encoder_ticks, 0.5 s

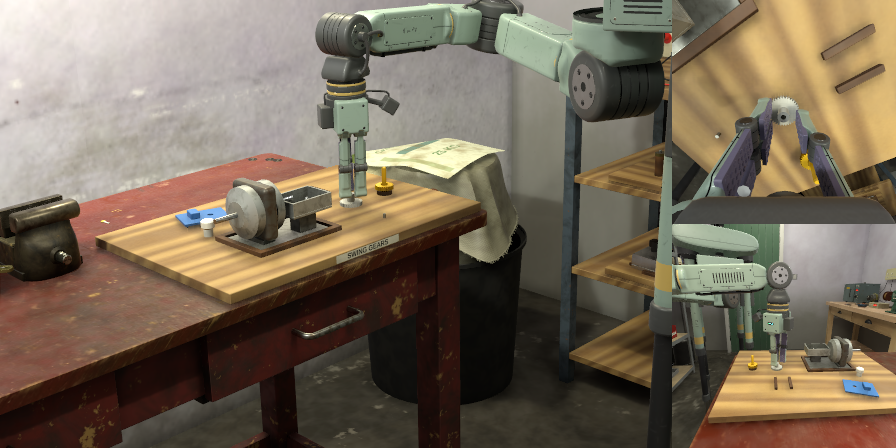R joints 46 96 -82 119 -81 94 -145, 632 101 55, 0 0 -100, 63 -78 0, 25. Torso joints 586. Base. Camera -143 1657 588, 43 -84 -33, -89 -45 -4
2573,3141,1119,3404,1130,3122,396,25,586,0,0,2048

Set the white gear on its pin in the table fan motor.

2573,3135,1108,3407,1119,3115,399,0,586,0,0,2048
